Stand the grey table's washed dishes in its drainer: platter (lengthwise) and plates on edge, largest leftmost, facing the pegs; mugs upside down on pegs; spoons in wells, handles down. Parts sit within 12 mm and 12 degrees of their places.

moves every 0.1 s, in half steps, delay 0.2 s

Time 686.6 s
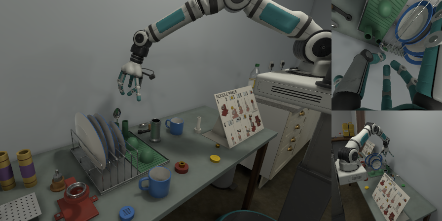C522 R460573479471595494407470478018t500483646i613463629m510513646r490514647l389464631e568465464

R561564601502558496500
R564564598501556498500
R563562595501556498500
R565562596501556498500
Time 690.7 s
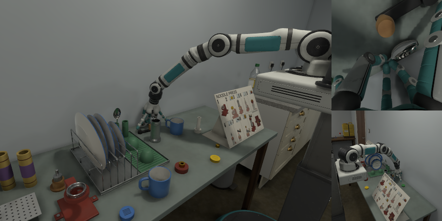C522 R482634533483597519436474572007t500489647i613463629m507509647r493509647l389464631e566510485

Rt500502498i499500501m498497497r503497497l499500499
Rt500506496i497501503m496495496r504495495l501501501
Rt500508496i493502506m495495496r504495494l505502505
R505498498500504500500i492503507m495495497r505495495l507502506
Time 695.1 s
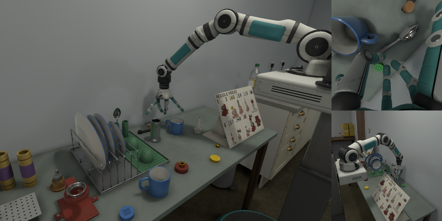C522 R507612531507600503475499597019t500483647i613463629m511514647r490514647l391464633e571484490

R504496500l498499498
hold
hold
Rt500497501m502503501r498503501l496499496
Rt500479506m512517506r488517506
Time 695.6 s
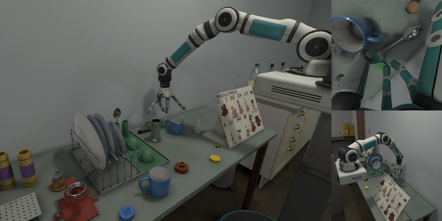C522 R508611531508600502475500597019t500483647i613463629m511514647r490514647l392464633e571484490

Rt500456507m526537507r473537507
Rt500441501m536550500r466547501
Rt500450495m529540496r468544494
Rt500468492m520528492
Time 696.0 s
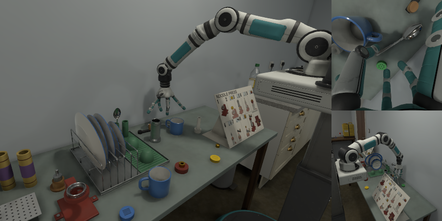C522 R508611531508600502475500597097t500442654i613463629m533545655r467545654l391465633e571484490

hold
Rt500494498
hold
Rt500510501m499499500r501498500
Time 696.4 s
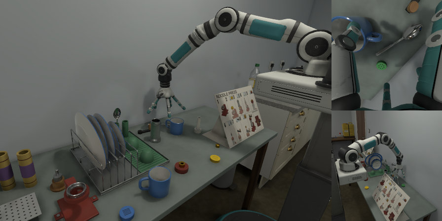C522 R508611531508600502475500597158t500410646i613463629m552572647r447572647l391465633e571484490

Rt500516500m497495500r504495500
Rt500512500m495493500r505493500
Rt500507499m494492499r506492499
Rt500505499m494492499r506492499
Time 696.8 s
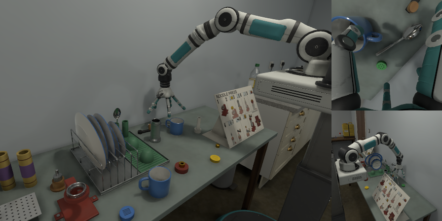C522 R508611531508600502475500597147t500423647i613463629m549568647r451568647l391465633e571484490

Rt500504500m494492500r506491500
Rt500504500m494491500r506491500
Rt500505500m493491500r507491500
Rt500506500m493491500r507491500
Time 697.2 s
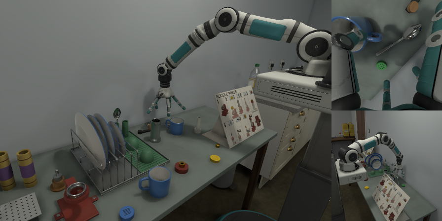C522 R508611531508600502475500597127t500428647i613463629m542558647r458557647l391465633e571484490

Rt500507500m493491500r507491500
Rt500507500m493491500r507490500
Rt500507500m493490500r507490500
Rt500508500m493490500r507490500
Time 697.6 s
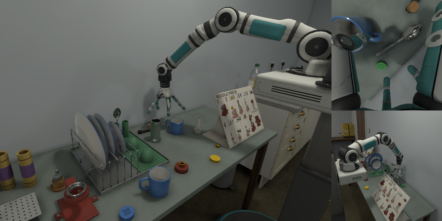C522 R508611531508600502475500597103t500436647i613463629m534547647r466546647l391465633e571484490

Rt500508500m493490498r507490497
Rt500509500m493490494r507490493
Rt500509500m493491490r507491490
Rt500510500m494491489r506492489
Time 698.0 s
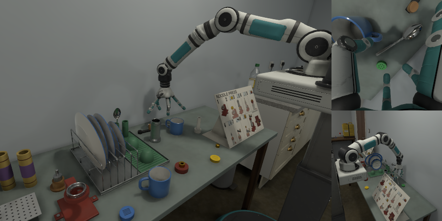C522 R508611531508600502475500597077t500446647i613463629m525535644r475534644l391465633e571484490

Rt500511495m494492491r506492492
Rt500511491m494492495r506492496
Rt500511488m494491498r506491499
Rt500511491m494491500
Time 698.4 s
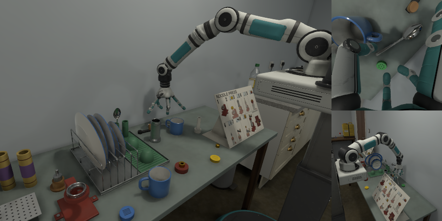C522 R508611531508600502475500597050t500460642i613463629m517524633r483524633l391465633e571484490

Rt500511495m497496500r503496500
Rt500508498m497496500r503496500
Rt500506499
Rt500505500
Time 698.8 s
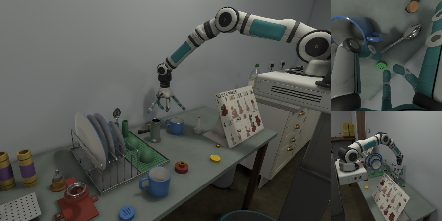C522 R508611531508600502475500597030t500473633i613463629m512517633r487517633l391465633e571484490

Rt500505500
Rt500502499m499499499r501499499
Rt500503498i497501503m498498498r502498498l498499498
Rt500502500i500500499m500501500r500500499l496499496
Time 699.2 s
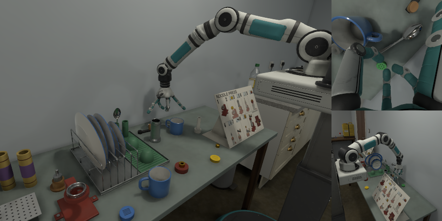C522 R508611531508600502475500597022t500479632i613464629m511514632r489515632l391465633e571484490

Ri500500499r499501500
Rt500501501m501501501r499501501l496499496
R502498501499498502500i502499499
R499498502499496502500i500500501
R499496502500494500500i500500501
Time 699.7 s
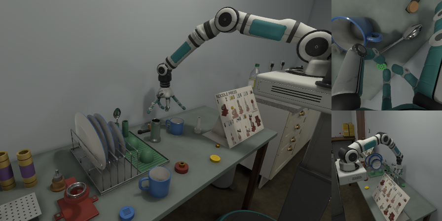C522 R507611531508600502475500597022t500481633i613463629m511515633r489515633l391465633e571484490

R499496502
R499498502500496500500
R501498503
R502498501500498500500
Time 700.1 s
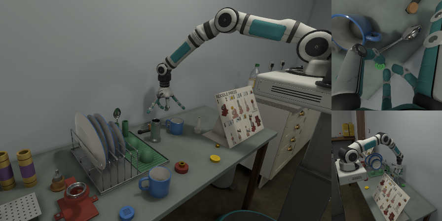C522 R507611532508600502471500596022t500481633i613463629m511515633r489515633l391465633e571485490

hold
hold
R490520498500498500500
R474546495
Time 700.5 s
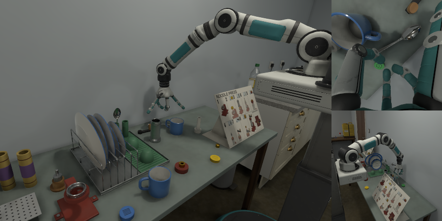C522 R507611532508600503471500596022t500481633i613463629m511515633r489515633l391465633e571485490

R464570493
R463576495
R475566493
R489548495
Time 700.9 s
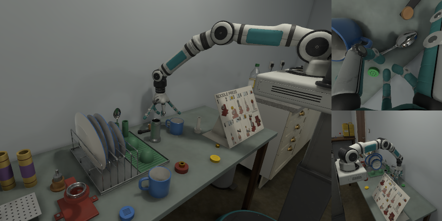C522 R499625531509600502470501595022t500481633i613463629m511515633r489515633l391465633e567504489

R499536497
R503532499
R503524499
R503516499
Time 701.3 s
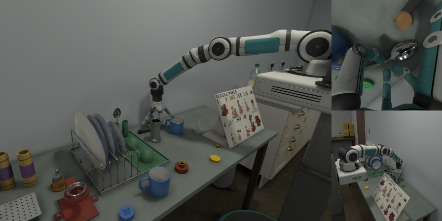C522 R497634530509600502470500595022t500481633i613463629m511515633r489515633l391465633e568516488

R502508501
hold
R504496500
hold
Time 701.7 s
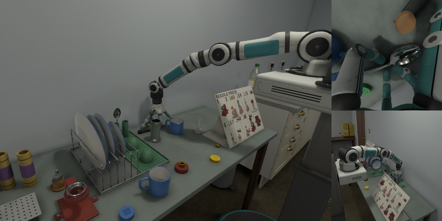C522 R497637530508600503470500595022t500481633i613463629m511515633r489515633l391465633e568520488

hold
hold
Rt500504500m498497500r502497500
Rt500505500m497496500r503496500
Rt500505500m497496500r503496500
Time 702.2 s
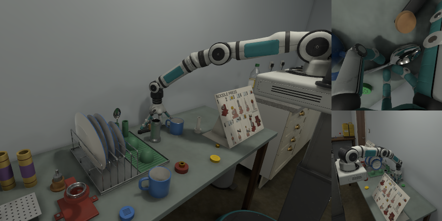C522 R497637530508600503470500595022t500481633i613463629m511515633r489515633l391465633e568519488

Rt500505500m497496500r503496500
Rt500505500m497496500r503496500
Rt500505500m497496500r503496500
Rt500505500m497495500r503495500
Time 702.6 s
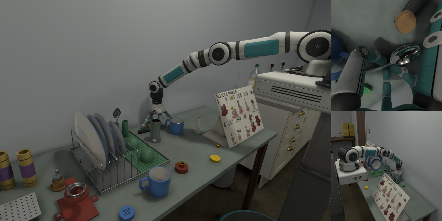C522 R497637530508600503470500595010t500487633i613463629m508511633r492511633l391465633e568519488

Rt500500499m499499499r504495500
Rt500503497m498497497r502498497
Rt500507494i498501502m496495494r504495494l499499499
Rt500511491i494502505m493492492r506493491l502500502
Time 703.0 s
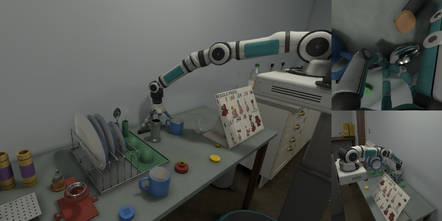C522 R497637530508600503470500595005t500490633i613463629m507508634r494507635l391465633e568519488

Rt500507494i493502506m495494494r505495494l504501503
Rt500506496i494502505m496495496r504496496
Rt500504497i494502505m497497498r503497497
R503496499t500503499i497501503m498498499r502498498l503501502
